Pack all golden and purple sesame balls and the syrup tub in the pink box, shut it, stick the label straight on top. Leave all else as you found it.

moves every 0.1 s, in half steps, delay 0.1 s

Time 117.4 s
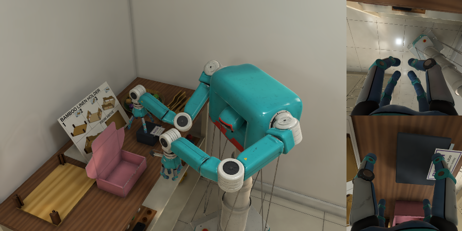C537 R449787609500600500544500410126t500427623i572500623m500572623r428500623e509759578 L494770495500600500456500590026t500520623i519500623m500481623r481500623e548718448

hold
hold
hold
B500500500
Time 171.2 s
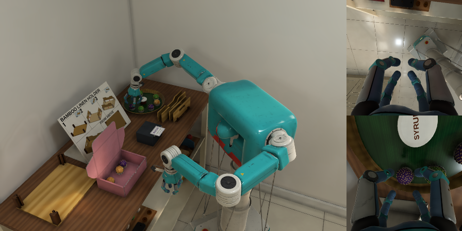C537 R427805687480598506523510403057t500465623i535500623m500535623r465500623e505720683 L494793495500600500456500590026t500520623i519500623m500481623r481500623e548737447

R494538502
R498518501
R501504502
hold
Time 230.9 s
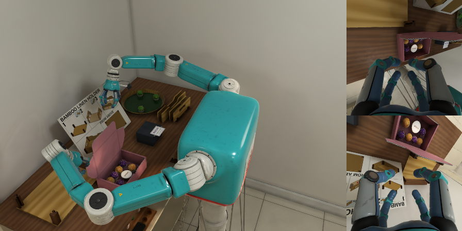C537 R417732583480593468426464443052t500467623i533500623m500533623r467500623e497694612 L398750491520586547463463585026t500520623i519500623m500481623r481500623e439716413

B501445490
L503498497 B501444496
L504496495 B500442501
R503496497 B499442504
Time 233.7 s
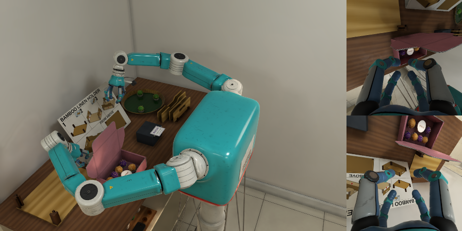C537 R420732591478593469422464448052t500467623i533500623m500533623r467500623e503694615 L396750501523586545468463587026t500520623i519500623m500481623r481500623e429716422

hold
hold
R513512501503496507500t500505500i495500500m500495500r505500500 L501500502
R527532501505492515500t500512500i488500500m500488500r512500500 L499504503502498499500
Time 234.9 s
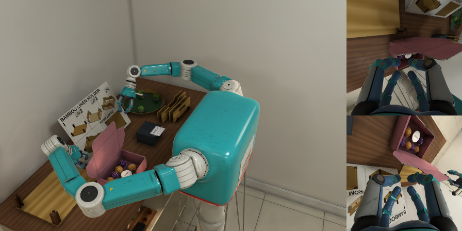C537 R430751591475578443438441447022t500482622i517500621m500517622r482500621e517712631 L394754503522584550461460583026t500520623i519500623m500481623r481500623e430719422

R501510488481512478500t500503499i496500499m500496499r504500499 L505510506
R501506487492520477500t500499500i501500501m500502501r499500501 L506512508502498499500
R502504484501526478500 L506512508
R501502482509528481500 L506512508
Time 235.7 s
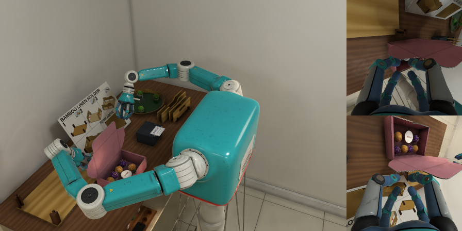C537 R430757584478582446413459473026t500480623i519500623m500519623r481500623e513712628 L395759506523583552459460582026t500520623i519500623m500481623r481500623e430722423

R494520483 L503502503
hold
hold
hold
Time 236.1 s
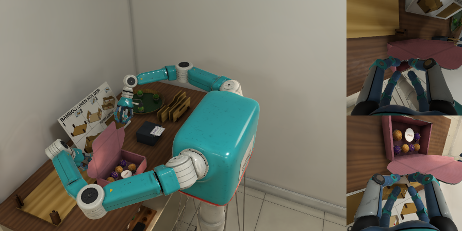C537 R428760582478583448412460475026t500480623i519500623m500519623r481500623e512713626 L396760506523583552459460582026t500520623i519500623m500481623r481500623e430723423

R500514489 L504514509500498500500
R497534479500498500500 L506534519500496500500
R495544474 L511544524
R493540475 L511540524500498500500
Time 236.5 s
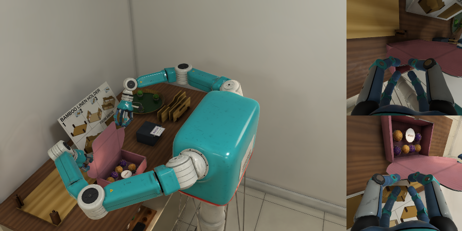C537 R428765579478583448412460474026t500480623i519500623m500519623r481500623e511715625 L396765509522583552458460581026t500520623i519500623m500481623r481500623e430725425

R493528479499504498500 L512530521498496496500
R496516482498508495500e488490488 L508518512498490495500
R499506487496516491500e484446489 L504506505496482491500
R499498494494522487500e484418488 L504500498494476487500
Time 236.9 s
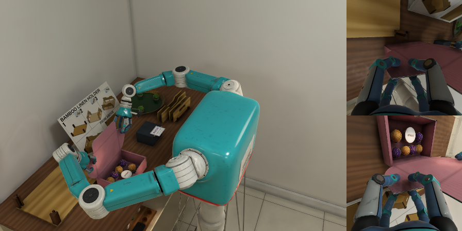C537 R427771575478582448410463478026t500480623i519500623m500519623r481500623e508717622 L398772513522583552452463580026t500520623i519500623m500481623r481500623e430728427

R504496498493528485500e484410479 L503496497493472485500e500496496
R504496498493532485500e488414473 L505496498496468486500
R505498498494536487500e486426469 L508498499496466486500
R507496497493536490500 L507498497496466486500
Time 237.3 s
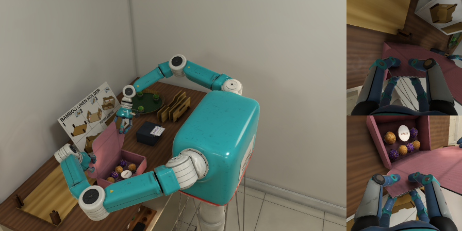C537 R427771575476582449404472500026t500480623i519500623m500519623r481500623e505699618 L399772513519582553433471568026t500520623i519500623m500481623r481500623e430728426

R509498496495536494500 L509498496499464492500
R511498495497536497500 L514498496501462497500
R511496491499538498500 L514498496500462500500
R513498490499538498500 L514498498499462498500
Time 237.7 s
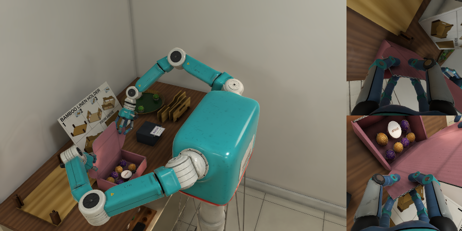C537 R428771574465582454407476527026t500480623i520500623m500519623r480500623e504686612 L400772513508582557416475547026t500520623i520500623m500481623r480500623e431727420

R511498491498538501500 L515498500501462497500
R510498489498538501500 L515498500502462499500
R510498487500538500500 L516498502502462499500i499500499
R510498487500538500500r501500500 L514498502502462499500
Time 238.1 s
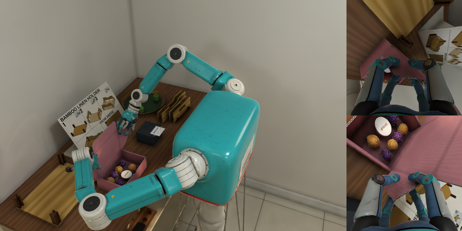C537 R429771573453581465418475552026t500480623i520500623m500519623r480500623e503676606 L402772512492582557406475522026t500520623i520500624m500481623r480500623e433725415

R510498487498538501500 L514500502502462499500
R508498488496536500500 L515500504501462497500
R507498486492536497500r502500500 L513498505504464494500
R505498487488534497500 L511498506508466488500i498500500r499500500
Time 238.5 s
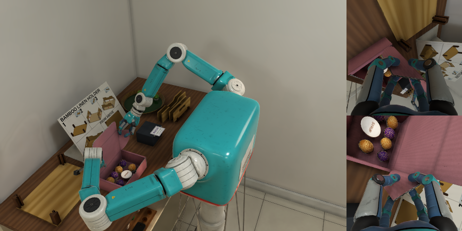C537 R431771571445581478436476573026t500480623i519500623m500519623r480500623e503672600 L404772513477581554403476496026t500520623i521500623m500481623r481500623e434725414

R503498488482532495500 L511498506510466483500
R501498488480532494500 L510498509509468481500
R501498487478532495500 L509498509511468480500
R501498487478530495500r501500499e505534541 L508498507511468480500
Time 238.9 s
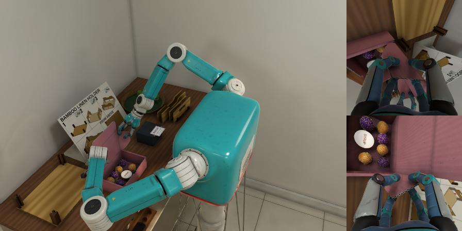C537 R431771569444581482452487587026t500480623i520500623m500519623r480500623e503672601 L406771514474580553404486474026t500520623i520500623m500481623r480500623e434728415

R500498489478530495500 L509498509511470480500i498500500
R500498491478530495500e507536541 L509498509511470480500
R501498488479528496500e508542542 L509498505512470482500
R503498488479528498500i499500500e510554548 L509498505512472484500r501500499
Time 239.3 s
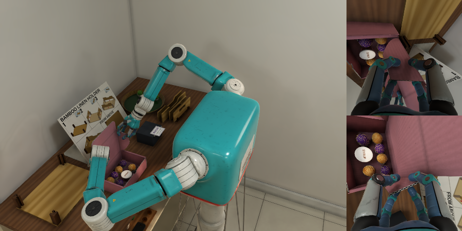C537 R431771566443580481475505597026t500480623i521500623m500519623r481500623e504679608 L408772516474580554413505450026t500520623i519500623m500481623r479500623e434732416

R508500488483524501500e519578562 L512500503513476490500
R513502490489518505500i497500500e522602565 L517502499513480494500r503500499
R512500497494512505500r501500500e522580549 L514500496508488499500r504500499
Ri495500499e512534521 Li500500499r505500499
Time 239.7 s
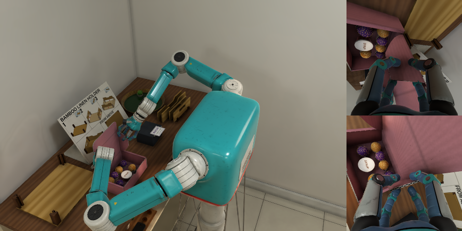C537 R433772563439577482490515598026t500480623i524500625m500519623r481500623e507694620 L411772517470577556423515438026t500520623i519500623m500481623r477500624e436736415

Ri493500498 L501498497502498499500r506500498
Rr501500500 Lr507500498
R500500504499502503500i492500497
R507504501501502508500i492500497e509538516 L506502493504498505500i499500500r508500498
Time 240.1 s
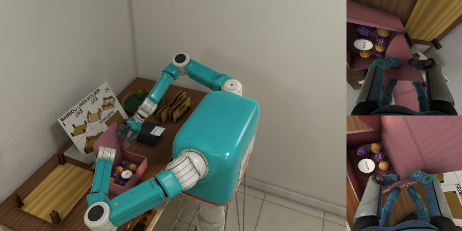C537 R433772563438577482490515598026t500480623i523500625m500519623r480500623e508698622 L411772517469576557423515438026t500520623i520500623m500481623r478500624e436736415

R516508497505502515500i492500497e519576529 L513508490508498512500e510508487
R524514496508502523500i492500497e529606531 L520512487509498520500r508500498e523524472
R529518496510504526500i491500497e533616525 L526516484511498526500e534540469
R529520496511504530500e535616515 L528520485515498528500r508500498e543552468
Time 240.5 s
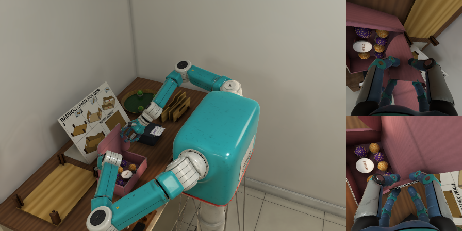C537 R436773561430569486489509599026t500480623i523500624m500519623r480500623e511711626 L414773516461569560422509438026t500520623i520500623m500481623r478500624e438739412

R529524496512502532500i490500496e536608508 L529524487516500530500r509500497e554568469
R523522498510502528500i489500496r501500501e531584501 L532516503514504527500e579610491
R517516499507502521500e526560499 L522510505511502519500i498500500e614648515
R512512497505500515500i490500496e521546497 L509506496508498514500r508500497e646660538
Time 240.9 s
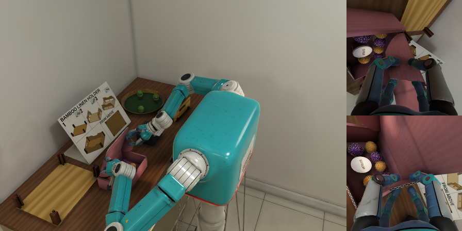C537 R441776560417555492489498599026t500480623i521500623m500519623r480500623e518731628 L420777515449554567420499440026t500520623i521500624m500481623r481500623e449754408

R511512495504500514500e518542496 L506502495507500515500e667650570
R512512497504500514500e518542496 L502504490507498515500i496500499r505500498e682626598
R515518495508500518500i491500497r502500499e527556492 L506514484509496520500i495500498e699594617
R521526493511500526500e542576486 L512524482510496528500r503500498e684552588
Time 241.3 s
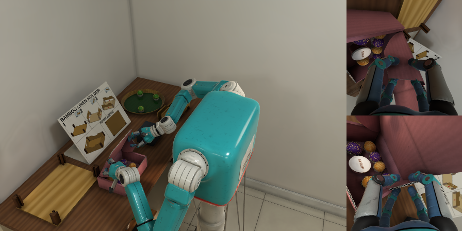C537 R443778559412546493489493599026t500480623i521500623m500519623r480500624e521740627 L422779514445547569420494440026t500520623i522500624m500481623r482500623e482785421

R524532494513498529500e553586481 L515526480512496532500i495500498r504500498e636516535
R522532495513498529500e558582478 L512526484514498531500i495500499e591498497
R518528496511500526500i489500496e552570479 L510522487512498527500e560494482
R514524498510500522500i488500496e545554482 L508516490510498522500r506500498e539494478
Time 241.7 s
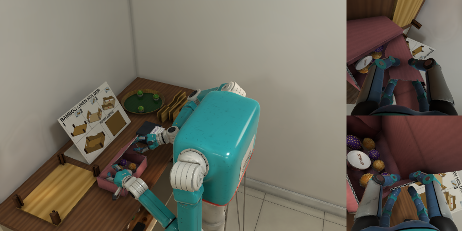C537 R447783557404529497491481598026t500480623i522500623m500519623r480500623e530756624 L425785511436529571423480439026t500520623i520500623m500481623r480500623e512791432

R511518500507500515500e532534488 L506508493508500514500e520496482
L502500495e508498488
R503504503i487500495r501500499 Le500498491
L498494496r507500498
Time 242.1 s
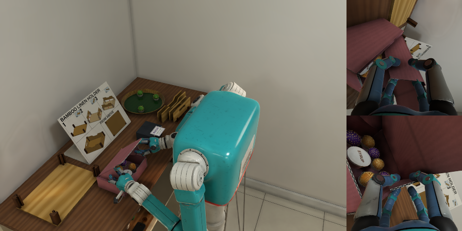C537 R448786557402521498493476597026t500480623i522500624m500519623r480500623e536763620 L426787510434522571425475438026t500520623i520500624m500481623r479500623e518790430

Ri486500495 Li496500498
hold
R503504503503498501500i486500495e509506500
R502504504513496501500e514512498 Lr508500497
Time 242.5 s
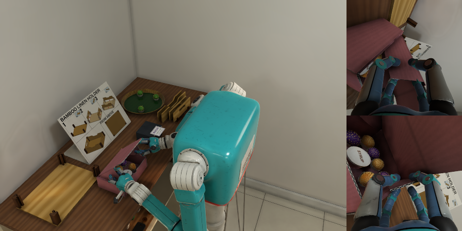C537 R448786557402521498493475597026t500480623i521500623m500519623r480500623e536763620 L426787510433522571426475438026t500520623i520500623m500481623r479500624e518790430

R502504505522496501500i486500495r502500500e515514495
R500504504529496502500e513512494
R503504503533494501500
R511500500535494500500i488500495r499500500 Li495500498
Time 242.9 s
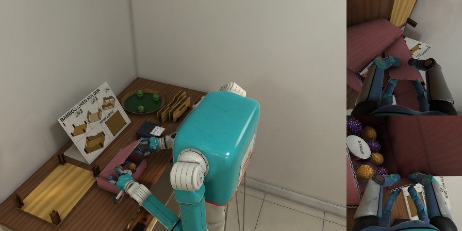C537 R448786558402520500491458590026t500480623i518500623m500519623r481500623e538765619 L426787510433522571426475438026t500520623i520500623m500481623r480500623e518790430

R525496491529494500500i489500495
R545490482520496500500
R555486495511498500500i491500495
R552484523 Li495500498
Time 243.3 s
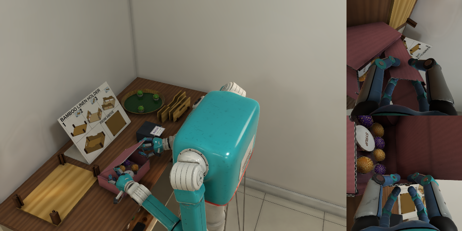C537 R454785555402521500488443581027t500480623i517500623m500519623r480500623e538765620 L426787510433522571425475438026t500520623i520500623m500481623r480500623e518790430

R545486548t500501500e546476545
R545488565t500503500i489500495e553464555 Li496500499
R529480564499500494500t500506499e537450558 Li501500501r512500495
R505468555493500484500t500509497i476500491e508436553 Li503500502r518500494
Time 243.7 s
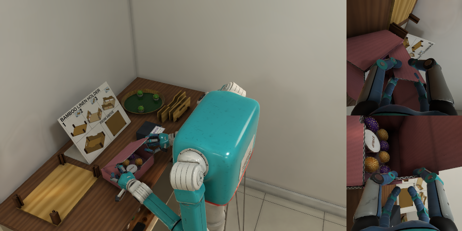C537 R460782561402521499487443581033t500473625i532500626m500519623r480500623e544762626 L428787513436522573424475440026t500520623i516500621m500481623r471500626e519790431

R502502495501500502500t500510496i469500489m500501500 L499498498500500500500i504500501r524500492
Rt500511496i465500488 Lr528500491
Rt500510496i469500487 L502498495r525500490
Rt500509497 Lr520500491
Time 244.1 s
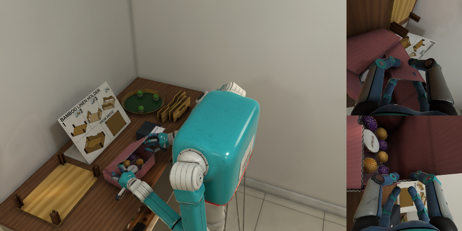C537 R460782561403525500485442580029t500477624i522500623m500520623r480500623e543761626 L429787515436523573424472442026t500520623i519500623m500480623r477500624e519790432

Rt500507497i478500488 Lr519500491
R507498510499500503500i478500488
R507498510
hold
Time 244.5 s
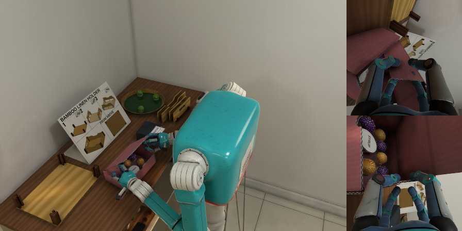C537 R460782561403524499485443581027t500480623i522500623m500520623r480500623e543761626 L430787515436522574423473442026t500520623i520500623m500480623r480500623e519790432

Ri477500488 Lr518500491
hold
R503502503
R498506496500500504500t500505498i477500487 Lr519500491
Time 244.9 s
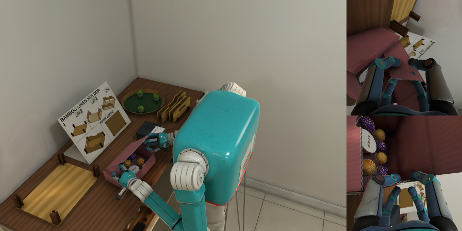C537 R460781561403524499485443581027t500480623i521500623m500520623r480500623e543761626 L430787515436522574423473442026t500520623i520500623m500480623r480500623e519790432

R493508490 Lr518500491
R492510488500500504500t500504499
R490510487500500504500t500502500i484500490
R488510488500500504500t500498501i487500492
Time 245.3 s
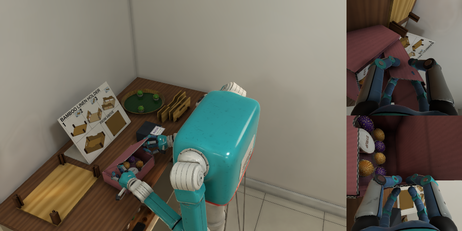C537 R458783558402521500488443581022t500485621i512500619m500520623r480500623e543764623 L429787514436522573424473441026t500520623i520500623m500480623r482500623e519790432

R483510492t500495502i491500495 Li499500500r515500492
R480506494i493500496 Li498500500
R479504496t500497501i496500498r501500500e482496495 Li497500500r513500493
R477504497i499500500e480494496 Lr511500494
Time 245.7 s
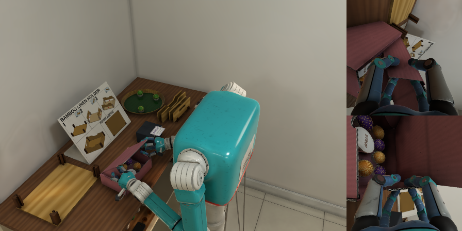C537 R454785557402519500489443581026t500481623i509500618m500520623r478500623e541766621 L429787513435522573424473441026t500520623i522500624m500480623r485500621e519790432

R478504499i501500501e485496496 Li495500499
R478502501i503500502r502500500e489498496 Lr507500496
R487500499i505500503e492498497 Li494500499r505500498
Ri508500504 Lr503500499
